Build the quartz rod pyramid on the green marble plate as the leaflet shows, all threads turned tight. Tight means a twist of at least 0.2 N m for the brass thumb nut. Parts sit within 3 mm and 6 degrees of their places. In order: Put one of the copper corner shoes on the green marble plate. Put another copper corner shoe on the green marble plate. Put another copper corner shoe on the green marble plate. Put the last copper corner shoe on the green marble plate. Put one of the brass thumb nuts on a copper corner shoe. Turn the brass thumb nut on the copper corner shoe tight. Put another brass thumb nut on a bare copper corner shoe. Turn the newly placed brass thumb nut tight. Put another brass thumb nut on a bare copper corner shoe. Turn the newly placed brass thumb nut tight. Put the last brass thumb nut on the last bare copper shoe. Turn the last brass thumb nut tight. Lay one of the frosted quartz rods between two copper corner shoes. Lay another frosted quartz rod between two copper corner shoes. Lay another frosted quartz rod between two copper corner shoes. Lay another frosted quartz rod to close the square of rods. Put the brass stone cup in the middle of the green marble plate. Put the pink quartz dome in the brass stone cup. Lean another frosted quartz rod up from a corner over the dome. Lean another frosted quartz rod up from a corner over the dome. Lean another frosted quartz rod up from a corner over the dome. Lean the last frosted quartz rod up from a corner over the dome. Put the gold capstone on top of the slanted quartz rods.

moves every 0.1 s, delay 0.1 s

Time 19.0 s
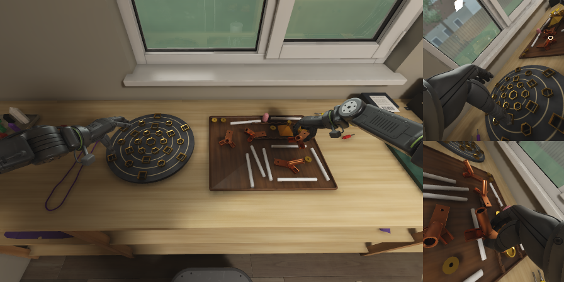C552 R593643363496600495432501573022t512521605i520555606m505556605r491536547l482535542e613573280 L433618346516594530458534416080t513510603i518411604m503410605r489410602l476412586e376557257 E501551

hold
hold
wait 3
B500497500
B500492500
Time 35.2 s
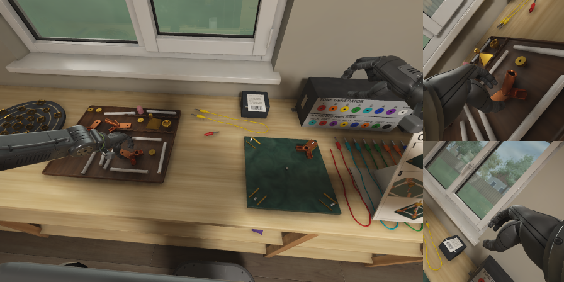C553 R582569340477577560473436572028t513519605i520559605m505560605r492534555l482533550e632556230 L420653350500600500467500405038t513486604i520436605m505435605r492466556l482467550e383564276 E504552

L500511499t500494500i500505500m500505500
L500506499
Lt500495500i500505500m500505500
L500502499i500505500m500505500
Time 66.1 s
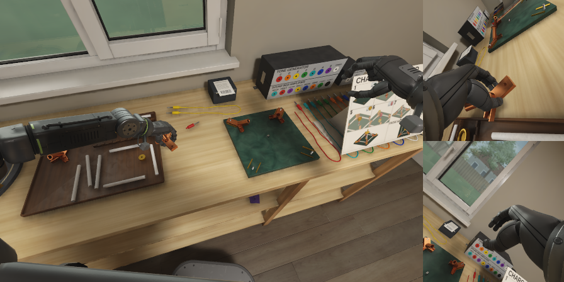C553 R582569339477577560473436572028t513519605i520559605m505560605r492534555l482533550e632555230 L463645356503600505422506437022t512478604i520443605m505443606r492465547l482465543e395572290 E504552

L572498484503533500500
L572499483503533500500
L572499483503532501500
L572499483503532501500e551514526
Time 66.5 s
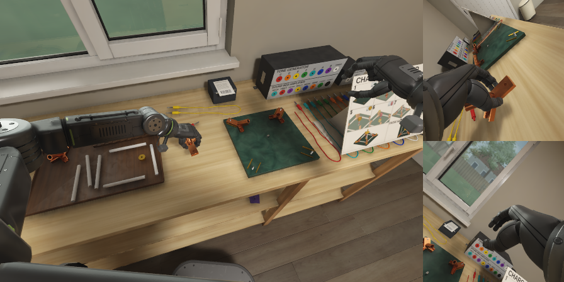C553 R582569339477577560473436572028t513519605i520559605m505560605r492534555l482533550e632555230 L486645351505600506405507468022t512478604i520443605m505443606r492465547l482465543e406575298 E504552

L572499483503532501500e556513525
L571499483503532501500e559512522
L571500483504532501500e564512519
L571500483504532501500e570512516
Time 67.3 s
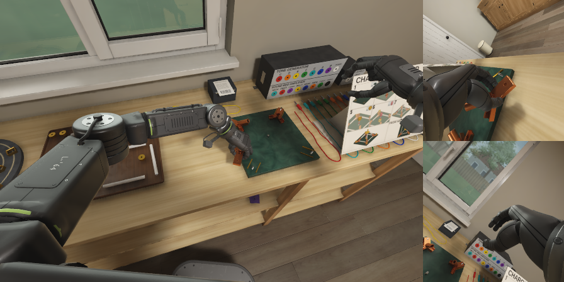C553 R582569339477577560473436572028t513519605i520559605m505560605r492534555l482533550e631555229 L529646342506599508406503535022t512478604i520443605m505443606r492465547l482465543e443583310 E504552

L537502490503516500500
L525502492502510500500
L516502495
L509501497
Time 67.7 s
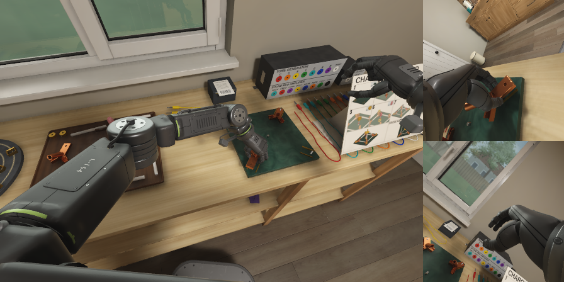C553 R582569339477577560473436572028t513519605i520559605m505560605r492534555l482533550e631555230 L541648339507599509414502551022t512478604i520443605m505443606r492465547l482465543e460585309 E504552

hold
hold
hold
hold
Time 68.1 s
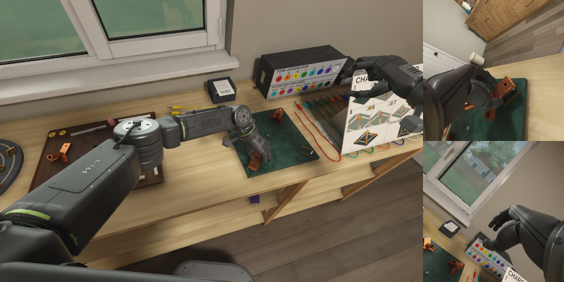C553 R582569339477577560473436572028t513519605i520559605m505560605r492534555l482533550e631555230 L543648339507599510414501552022t512478604i520443605m505443606r492465547l482465543e463585308 E504552

hold
hold
L498497499
hold
hold
L498498499
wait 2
L499499499501499500500
hold
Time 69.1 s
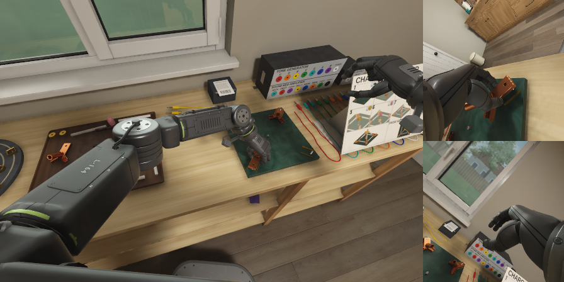C553 R582569339477577560473436572028t513519605i520559605m505560605r492534555l482533550e631555230 L543648339507599510414501552022t512478604i520443605m505443606r492465547l482465543e462585308 E504552

L499500499
L499502499501499500500
L499504499
L499507499
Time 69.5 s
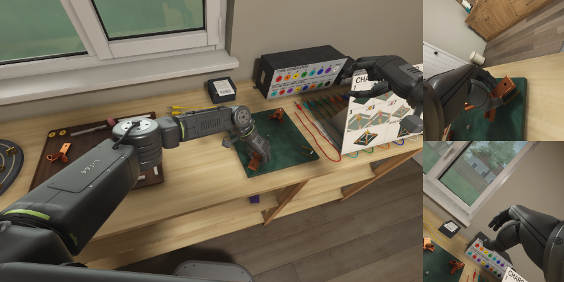C553 R582569339477577560473436572028t513519605i520559605m505560605r492534555l482533550e631555230 L543649339507599511414501551022t512478604i520443605m505443606r492465547l482465543e462585308 E504552

L499509499
L499510499500500500500t504473489i498514495r499499499
hold
hold
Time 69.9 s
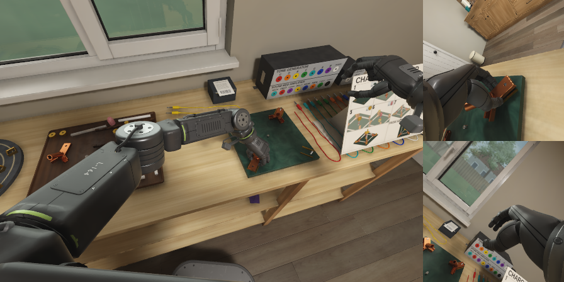C553 R582569339477577560473436572028t513519605i520559605m505560605r492534555l482533550e631555230 L543652340507599510414501550022t513478604i519443605m505444606r491464547l482465543e464587307 E504552

hold
hold
L499500499t501479493i499511497m500512495
Lt500493498i500504499m500504498
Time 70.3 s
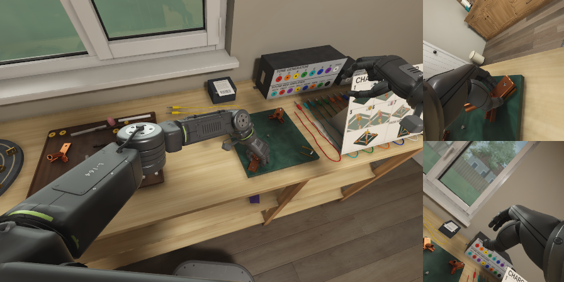C553 R582569339477577560473436572028t513519605i520559605m505560605r492534555l482533550e631555230 L543652339507599510414501550022t513478604i519443605m505444606r491464547l482465543e464587307 E504552

L499498499t500501500i500499500m500499500
L500495501t500501500i500498500
L502492506501499500500t501501500i500497500m500498500
L506489512t500501500i500498500m500498500
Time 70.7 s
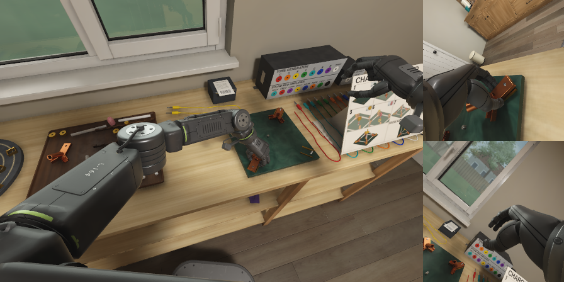C553 R582569339477577560473436572028t513519605i520559605m505560605r492534555l482533550e631555230 L543652340507599510414501550026t513481604i519441605m505442606r491464547l482465543e464587307 E504552

L509491517501498500500t500502500m500497500r500501502l500500501
L510494519501498500500i500500501r500501503l501502503
L507497514t500501500r501503504l500501504
Li501500500r500501505
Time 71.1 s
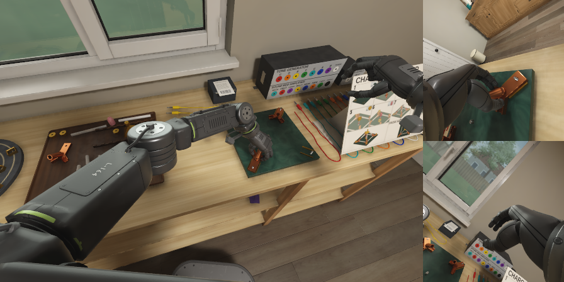C553 R582569339477577560473436572028t513519605i520559605m505560605r492534555l482533550e631555230 L546650345507599511413500549030t513482604i519440605m505439606r491465549l482466545e471585306 E504552

Ll500500502
L499499500t500498500i501504499m500504499r500500505l501501504
Lt500492500i500510500m500510499r500500503l501501503
Lt500489500i500511500m500512499
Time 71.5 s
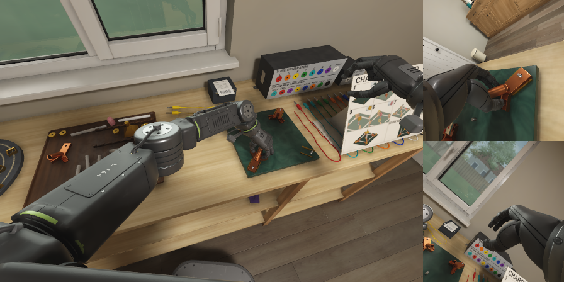C553 R582569339477577560473436572028t513519605i520559605m505560605r492534555l482533550e631555230 L547650347507599512413500549027t513481604i520442605m505441605r492466554l482467549e474585305 E504552

Lt500497500i500501500m500501500
Lt500498499i499500499m500499499r500500499l500500499
Lt500494497i499501498m500500498r500500497l500500498
Lt501492497i499503498l501500498
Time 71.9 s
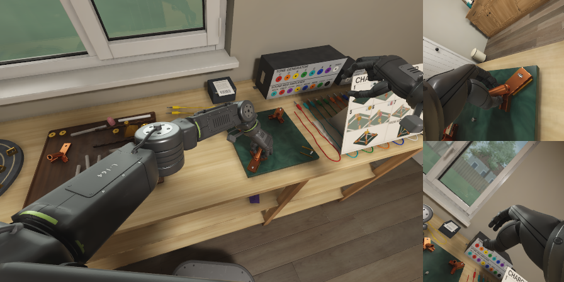C553 R582569339477577560473436572028t513519605i520559605m505560605r492534555l482533550e631555230 L547650347506599512413500548017t513475604i520445605m506446605r492466555l482467550e475585305 E504552

Lt501491498i499506499m499504499l501500498
Li499506499r500500498l501499498
Lt501493499r500500498
Lt501492498i499506498m500504499r500500498l500500498
L498499498501497500500i499507498r500500498l500500498
L496499498501495500500r500500498
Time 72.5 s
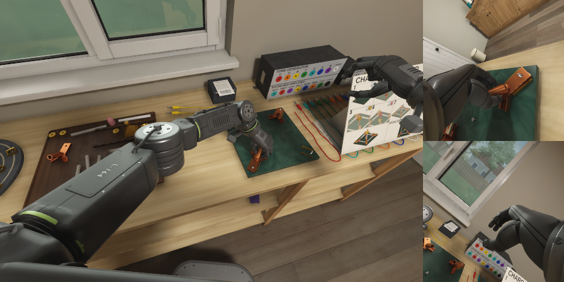C553 R582569339477577560473436572028t513519605i520559605m505560605r492534555l482533550e631555230 L547650347506599512413500548013t513473604i520446605m505448604r492466551l483467546e475585305 E504552

L495499498500494500500t501491497r500500498l500500498
L495498498500494499500
hold
Lt501494499i500506499r500499499l500499499
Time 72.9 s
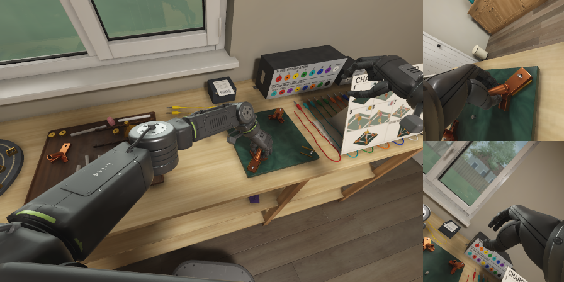C553 R582569339477577560473436572028t513519605i520559605m505560605r492534555l482533550e631555230 L546650347506599512410500544012t512472603i519446605m505448604r492467549l482467544e471585306 E504552

L497499498500499500500t501498500i500502500m500502500r500499500l500499500
Lt500501500i500500499m500500499r500500501l500500501
Lt500502500i499499500m500499500
Lt500502500i500499500m500499500
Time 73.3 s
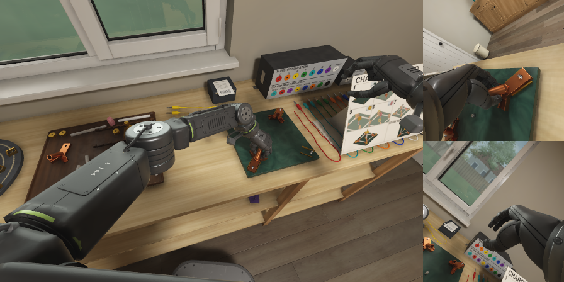C553 R581569339477577560473436572028t513519605i520559605m505560605r492534555l482533550e631555230 L546650346506599513409500542014t512473604i520445606m505447605r492466549l482466544e469585307 E504552

Lt501503500i500498500m500498500
L498498499t501504500i500497499m500497499
hold
Lt500502500i500498500m500498499
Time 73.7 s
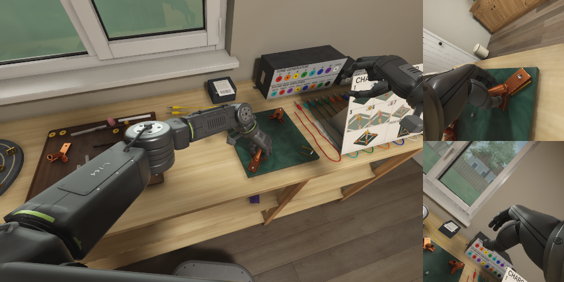C553 R582569339477577560473436572028t513519605i520559605m505560605r492534555l482533550e631555230 L546650347506599513409500542020t512476604i520442605m505444605r492466549l482467545e469585307 E504552

Li500501500
hold
Lm500501500
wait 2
L498492498e497493503
L497484497
L495470496
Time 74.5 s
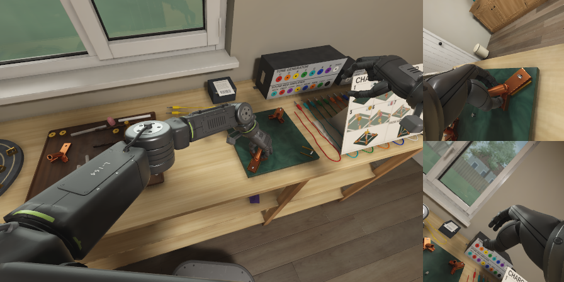C553 R582569339477577560473436572028t513519605i520559605m505560605r492534555l482533550e631555230 L546649347506599513409500542023t513478604i520442605m505443604r492466549l482467545e469585307 E504552

L491459495500498500500t500503500i500497500m500497500r500500501l500500501
L476453496499491499500t500507501i500494501m500493501r500500503l501501502
L460454496498481498500t500507501m500493501r500500503e433470515
L444462497497472497500r500500503l501501502
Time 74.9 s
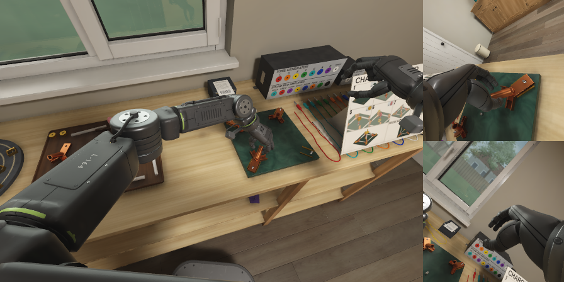C553 R582569339477576560473436572028t513519605i520559605m505560605r492534555l482533550e631555230 L543639346505599513408500540028t513480604i520439605m505440605r492466550l482467545e461579311 E504552

L434470498496466496500t500503500r500499503
L428477498496462495500l500500501
L426482499496461495500r500500502l500500501
L426486499496460495500l500500501e427475480
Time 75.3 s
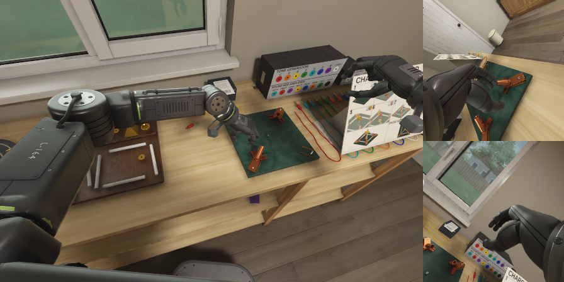C553 R582569339477576560473436572028t513519605i520559605m505560605r492534555l482533550e631555230 L526628346504599512400503508037t512485604i520436606m505435605r492466554l483468548e435570313 E504552

L426489499496460496500l500500501
L426491500496460496500l500500501
L425492501496460496500
L425494502496460496500
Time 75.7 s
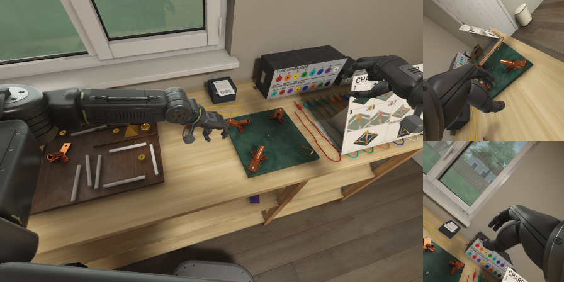C553 R582569339477576560473436572028t513519605i520559605m505560605r492534555l482533550e632555230 L503625346504599511406507466037t512485604i520436606m505435605r492466555l482468549e413563306 E504552

L424496502496459497500l500499501
L425497503497459497500
L425499503497459497500
L425499503497459498500e465498461
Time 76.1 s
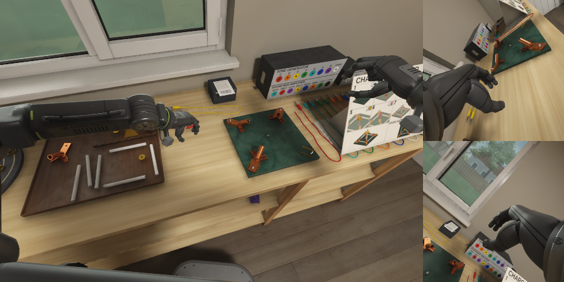C553 R582569339477576560473436572028t513519605i520559605m505560605r492534555l482533550e632555230 L480623347504600508430509429037t512485604i520436606m505435605r492466555l482467550e397565293 E504552

L424500503497459498500
L424501503497459498500
L425502503497460498500
L425504503497460499500
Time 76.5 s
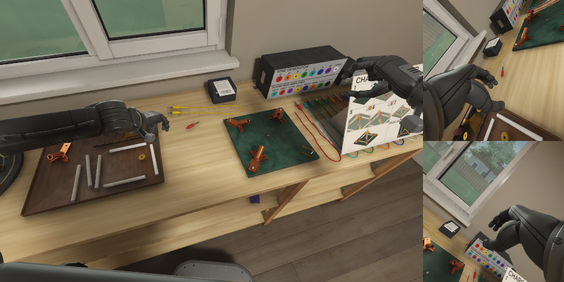C553 R582569340477577560473436572028t513519605i520559605m505560605r492534555l482533550e632555230 L457623348504600507466508406037t512485604i520436606m505435605r492466555l482467550e386564281 E504552

L425504503497460499500
L425505503497459499500
L425505503498459499500
L425506503498459500500
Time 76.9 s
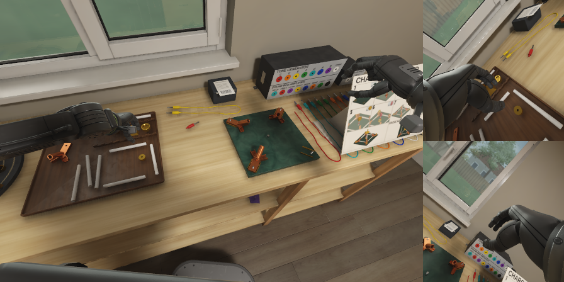C553 R582569340477577560473436572028t513519605i520559605m505560605r492534555l482533550e632555230 L434624349503600505508505400037t512485604i520436606m505435605r492466555l482467550e381564272 E504552

L425508503498459500500e496496492
L425509503497459500500
L425510503497459500500
L425511503497459500500
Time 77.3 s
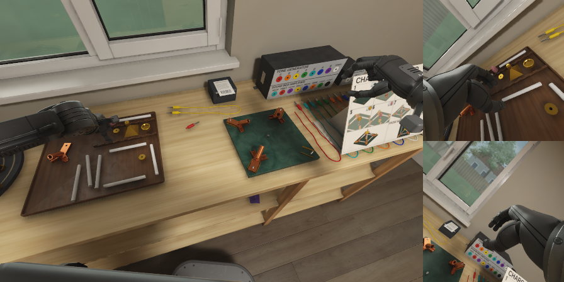C553 R582569340477577560473436572028t513519605i520559605m505560605r492534555l482533550e632556230 L411626351502600504550502413037t512485604i520436606m505435605r492466555l482467550e379563268 E504552

L426512503498459500500
L426514503498459500500
L427516503498459500500
L428518503498459501500
